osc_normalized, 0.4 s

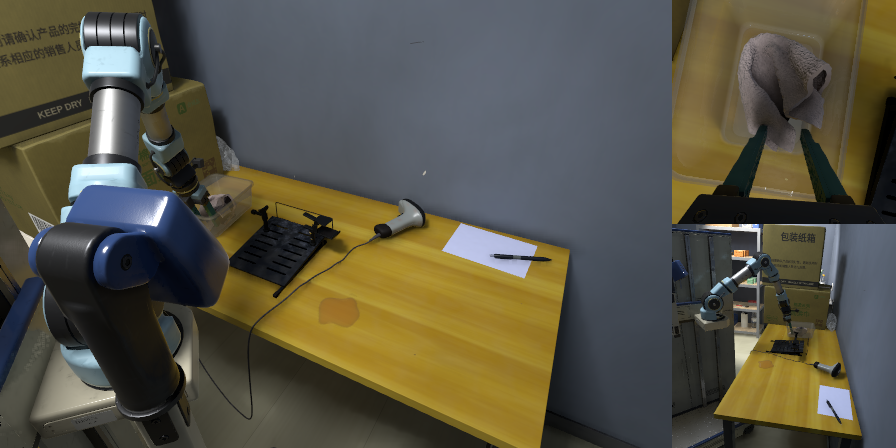R 748 -217 35, 25 -18 -95, -57 -82 1, 46. Camera -304 -325 695, 79 -21 -57, -27 -96 -3

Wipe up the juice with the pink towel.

[-0.002, 0.001, -0.001, 0.000, 0.000, 0.000, 0.18]
